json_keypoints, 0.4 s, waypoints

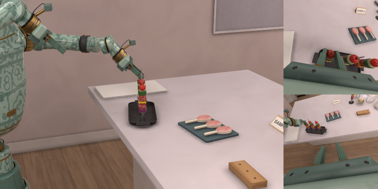R 525 -125 391, 48 52 -70, 74 -68 1, 34. L 603 381 167, 64 31 -70, 44 -90 0, 27. Base. Camera 1447 -1416 734, -40 86 -32, 91 42 -1
{"right": {"points": [466.7, -187.6, 475.6, 504.7, -106.9, 390.9, 544.5, -143.3, 391.2]}, "left": {"points": [526.2, 343.5, 251.7, 613.0, 360.1, 167.1, 592.3, 402.2, 167.2]}, "base": [0.0, 0.0, 0.000]}

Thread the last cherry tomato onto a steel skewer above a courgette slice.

{"right": {"points": [466.7, -188.3, 475.5, 504.1, -107.2, 390.9, 544.0, -143.6, 391.0]}, "left": {"points": [527.0, 342.9, 251.5, 619.8, 347.6, 166.8, 586.1, 414.6, 166.8]}, "base": [-0.2, 0.2, 0.001]}
